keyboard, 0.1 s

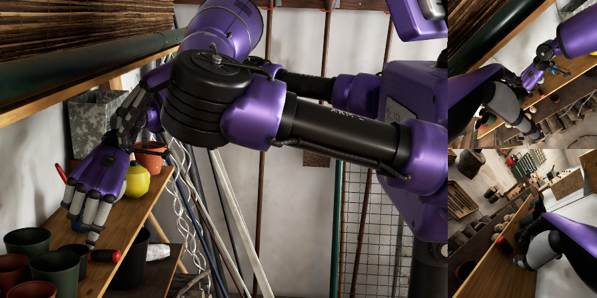R -331 590 1305, -31 95 -6, -2 -7 -100, 21, tips 26 49 218, 35 115 219, 4 76 130, -17 70 115, -38 68 104. L -121 308 1264, 0 100 0, 100 0 -7, 168, tips 26 18 216, 37 -182 218, 7 -183 219, -22 -184 213, -49 -181 180. Camera 657, 1 25 97, 100 -3 0

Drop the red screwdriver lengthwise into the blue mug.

-
